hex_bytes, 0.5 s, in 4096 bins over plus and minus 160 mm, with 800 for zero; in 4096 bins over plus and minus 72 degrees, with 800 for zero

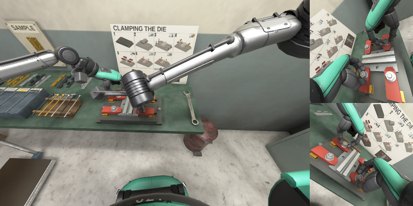R -51 345 268, 1 100 0, -3 0 100, 20, tips 15 30 124, 24 66 125, 6 64 125, -10 43 56, -22 41 51. L -172 345 356, 0 100 0, -87 0 -49, 20, tips 14 -29 124, 24 -65 125, 6 -63 125, -10 -43 57, -22 -42 52. Base. Camera 429, 1 76 65, 100 -1 0

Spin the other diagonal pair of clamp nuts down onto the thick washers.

7FD80980C8007FF308BB38008008008017F08018008008008027F58487FE7FB85280A7F98017F57FC2A1BE08008008007FF8078008007ED80080282C8357FD80D825800800800
